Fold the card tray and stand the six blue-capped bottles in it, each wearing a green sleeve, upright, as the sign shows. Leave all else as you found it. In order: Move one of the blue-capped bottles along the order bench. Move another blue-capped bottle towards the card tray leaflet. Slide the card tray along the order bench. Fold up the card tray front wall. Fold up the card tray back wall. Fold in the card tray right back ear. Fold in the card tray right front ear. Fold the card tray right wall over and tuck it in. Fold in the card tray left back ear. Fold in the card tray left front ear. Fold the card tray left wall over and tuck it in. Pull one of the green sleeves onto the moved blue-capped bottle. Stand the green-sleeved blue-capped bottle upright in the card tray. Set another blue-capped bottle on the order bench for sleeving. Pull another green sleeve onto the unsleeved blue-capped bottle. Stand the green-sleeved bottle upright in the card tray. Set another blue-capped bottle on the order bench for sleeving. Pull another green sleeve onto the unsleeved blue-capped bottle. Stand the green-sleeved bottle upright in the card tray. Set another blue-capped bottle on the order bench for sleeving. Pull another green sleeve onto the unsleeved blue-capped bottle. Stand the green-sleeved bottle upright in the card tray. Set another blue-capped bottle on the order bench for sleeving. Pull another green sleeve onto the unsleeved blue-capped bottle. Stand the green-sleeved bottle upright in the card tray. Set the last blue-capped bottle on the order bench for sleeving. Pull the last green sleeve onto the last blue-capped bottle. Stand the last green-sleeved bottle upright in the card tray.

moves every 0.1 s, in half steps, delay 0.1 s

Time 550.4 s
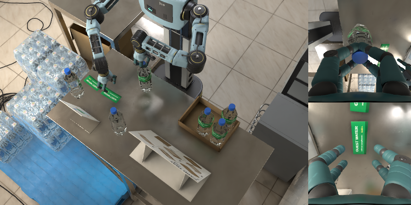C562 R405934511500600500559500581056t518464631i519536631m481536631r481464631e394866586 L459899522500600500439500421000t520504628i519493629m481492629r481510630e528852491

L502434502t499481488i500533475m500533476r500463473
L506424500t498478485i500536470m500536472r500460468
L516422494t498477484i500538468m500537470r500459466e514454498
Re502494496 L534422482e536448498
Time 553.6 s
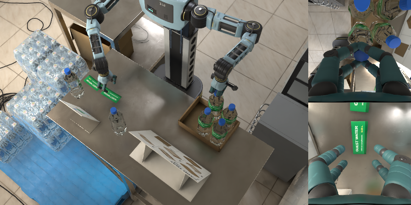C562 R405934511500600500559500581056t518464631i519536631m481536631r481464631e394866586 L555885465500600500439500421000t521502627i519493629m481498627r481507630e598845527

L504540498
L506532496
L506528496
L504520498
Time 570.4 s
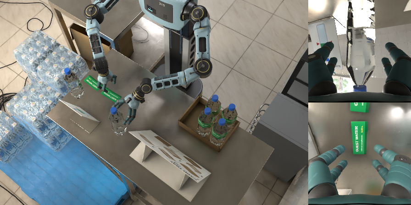C562 R405934511500600500559500581056t518464631i519536631m481536631r481464631e394866586 L427922455434563458554500416101t519559631i519441631m481441631r481558631e537873495

hold
Lt500495500i500505500m500505500r500496500
L500498502
Lt500495500i500505500m500505500r500496500
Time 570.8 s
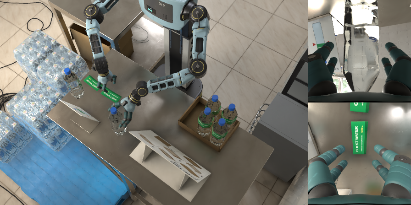C562 R405934511500600500559500581056t518464631i519536631m481536631r481464631e394866586 L423923452434562458554500416096t519556631i519443631m481443631r481557632e532874496

Lt500495500i500504500m500505500r500496500
Lt500495500i500505500m500505500r500496500
Lt500495500m500505500
Lt500495500i500505500m500505500r500496500
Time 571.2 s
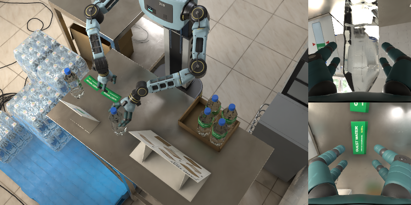C562 R405934511500600500559500581056t518464631i519536631m481536631r481464631e394866586 L423923452434562458554500416086t519550631i519448631m481449631r481553632e532874496

Lt500495500i500505500m500505500r500496500
Lt500495500i500505500m500505500
Lt500495500i500505500m500505500r500496500
Lt500495500i500505500m500505500r500496500
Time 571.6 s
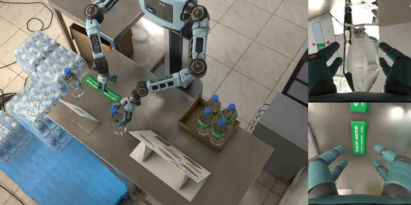C562 R405934511500600500559500581056t518464631i519536631m481536631r481464631e394866586 L423923452434562457554500416074t519544631i519454631m481455631r481548631e532874496

Lt500501500i500505500m500505500r500496500
Lt500501500i500505500m500501500r500496500
Li500505500r500496500
Li500505500r500496500
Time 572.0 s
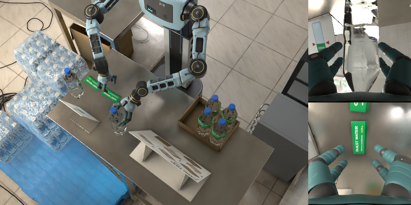C562 R405934511500600500559500581056t518464631i519536631m481536631r481464631e394866586 L423923452434562457554500416068t519544631i519460631m481457631r481544631e532874496

Li500505500r500501500
Lt500499500i500501500m500502500r500499500
Lt500485499i500521497m500522498r500478498
Lt500472495i500540488m500542490r500458490
Lt500463490i500551477m500553480r500446480
Lm500553479r500448480
Lt500466491i500551476r500449481
hold
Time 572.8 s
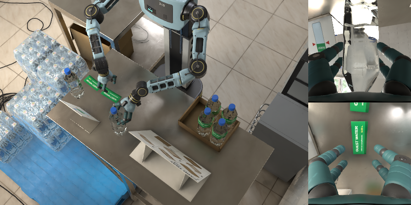C562 R405934511500600500559500581056t518464631i519536631m481536631r481464631e394866586 L423923452435563458554500416061t519540630i519463631m481459631r481540631e532874496

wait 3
L500484504
L502470508500502502500
L514464522500510502500
L528462540498520502500e544476490
L548466562498530502500e566472490
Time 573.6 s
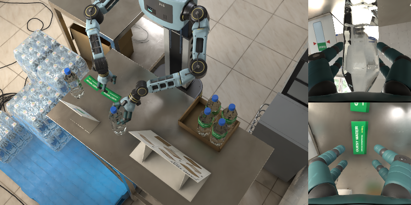C562 R405934510500600500559500581056t518464631i519536631m481536631r481464631e394866586 L424921453433563460552500415061t519540630i519463631m481459631r481540631e535872495

L558470576498538502500e576468492
L566474590500546502500e582466496
L568480600500550502500e582462500
L570482608502556502500
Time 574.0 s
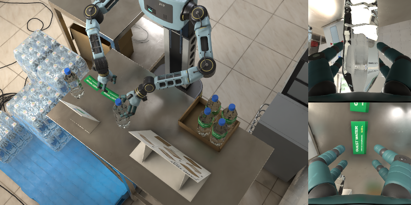C562 R405934511500600500559500581056t518464631i519536631m481536631r481464631e394866586 L431917463427562470537500407061t519540630i519463631m481459631r481540631e545869494

L572484616502558502500
L574486622502560502500
L574486626500562502500
L572488626500562502500
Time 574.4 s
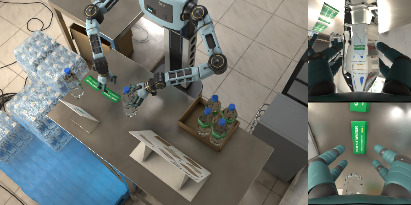C562 R405934511500600500559500581056t518464631i519536631m481536631r481464631e394865586 L443916482422562496505500400061t519540630i519463631m481459631r481540631e561862496

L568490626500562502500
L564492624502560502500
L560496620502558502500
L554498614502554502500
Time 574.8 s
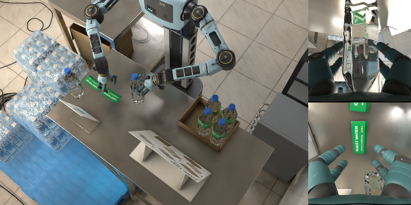C562 R405934511500600500559500581056t518464631i519536631m481536631r481464631e394865586 L452916499424562518477500403061t519540630i519463631m481459631r481540631e568861499

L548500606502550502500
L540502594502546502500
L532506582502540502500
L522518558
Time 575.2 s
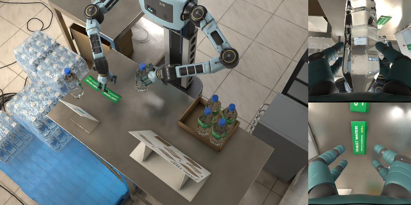C562 R405934511500600500559500581056t518464631i519536631m481536631r481464631e394865586 L460917517432562540450500414058t520538630i519464631m481459631r481540631e571862501

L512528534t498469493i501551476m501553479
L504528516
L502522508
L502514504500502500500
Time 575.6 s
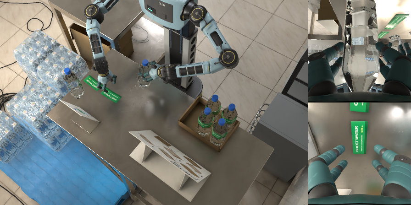C562 R405934511500600500559500581056t518464631i519536631m481536631r481464631e394865586 L462921523435561545442500418058t520538630i519464631m481459631r481540631e571864501

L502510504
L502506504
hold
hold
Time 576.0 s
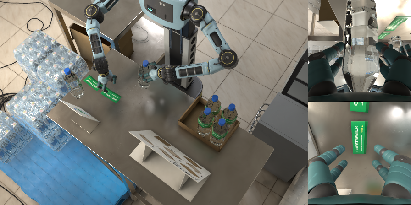C562 R405934511500600500559500581056t518464631i519536631m481536631r481464631e394865586 L462922523436561546442500419058t520538630i519464631m481459631r481540631e570864501

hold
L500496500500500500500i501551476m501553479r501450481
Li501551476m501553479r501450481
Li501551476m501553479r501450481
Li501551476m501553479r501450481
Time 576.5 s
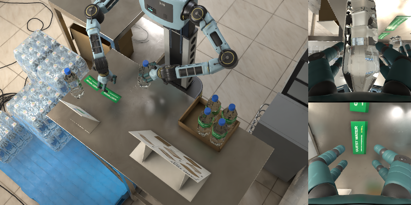C562 R405934511500600500559500581056t518464631i519536631m481536631r481464631e394866586 L462922523436562546442500419058t519538630i519464631m481459631r481540631e570864501

L502494502i501551476m501553479r501450481
Li501551476m501553479r501450481
Li501551476m501553479r501450481
Li501551476m501553479r501450481
Li501551476m501553479r501450481
L500500504t499484498i501529493m501530494r501472495
Lt500499500i500499500m500500499r500499500
Lt500502500i500498500m500498500r500502500
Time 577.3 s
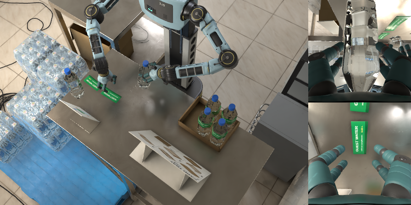C562 R405934511500600500559500581056t518464631i519536631m481536631r481464631e394865586 L462922523436561546442500419058t520538630i519464631m481459631r481540631e570864501

Lt500504500i500496500m500497500r500504500
Lt500511501i500489500m500491501r500510500
Lt499517500i500482499m500484500r500517499
Lt499512501i500486500m500488500r500513500
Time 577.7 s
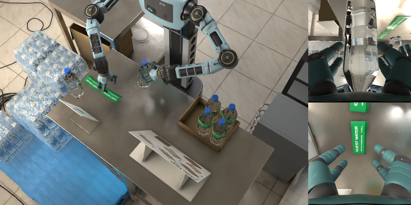C562 R405934511500600500559500581056t518464631i519536631m481536631r481464631e394866586 L462922523436561546442500419075t520547631i519456632m481451631r481547631e570864501

Lm500496499r500506499
L500498504i500498500m500502500r500499500
Lt500499500r500498500
hold
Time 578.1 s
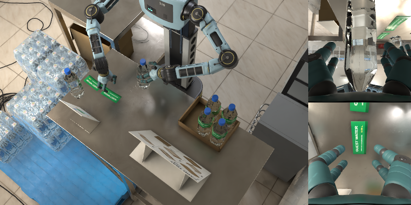C562 R405934511500600500559500581056t518464631i519536631m481536631r481464631e394866586 L462922523436561546442500419095t519556631i519445631m481444631r481556631e570864501

hold
hold
hold
hold
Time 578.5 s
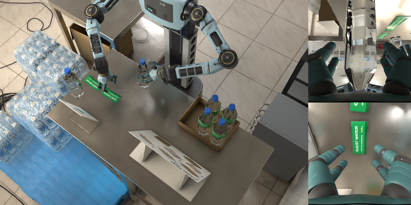C562 R405934511500600500559500581056t518464631i519536631m481536631r481464631e394866586 L462922523436561546442500419093t519555631i519445631m481445631r481555631e570864501

hold
hold
L522498486
L546498470
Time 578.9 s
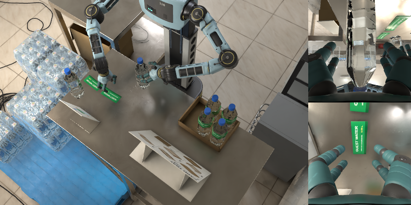C562 R405934511500600500559500581056t518464631i519536631m481536631r481464631e394866586 L462922523436561546442500419093t519555631i519445631m481445631r481555631e570864501

L566494456
L570484452t500494500i500505500m500505500r500494500
L552458466494502490500t500488500i500511500m500511500r500488500
L526426482484502478500t500488500i500511500m500511500r500488500
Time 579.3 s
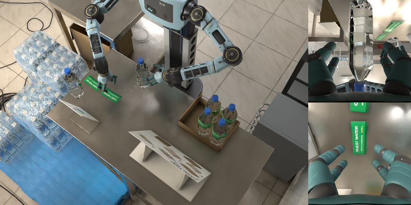C562 R405934511500600500559500581056t518464631i519536631m481536631r481464631e394866586 L470922517436561546442500419091t519553631i519446631m481446631r481554631e577861504

L502390500474504464500t500488500i500511500m500511500r500488500
L486366510466504454500t500488500i500511500m500511500r500488500
L474352518462504448500t500488500i500511500m500511500r500488500
L468350520458502448500t500488500i500511500m500511500r500488500
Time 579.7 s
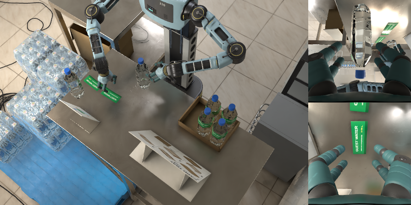C562 R405934511500600500559500581056t518464631i519536631m481536631r481464631e394866586 L473908515446574540440500420062t519537631i519459631m481459631r481540631e578856504

L462360524460502452500t500490500i500512500m500512500r500488500e364454432
L462380524464500458500t500495500i500511500m500512500r500495500e358448444
L472416520474500470500t500497500i500506500m500506500r500495500
L482452516i500502500r500498500
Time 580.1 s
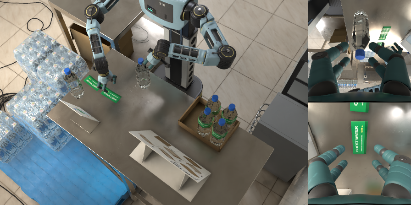C562 R405934511500600500559500581056t518464631i519536631m481536631r481464631e394865586 L468885518471593523439500420035t519525631i519473632m481474632r481527631e556849493

Lt500494499i500507498m500507498r500491498
Lt500499500i500502500m500502500r500499500
Lm500501500r500499500
Li500499500
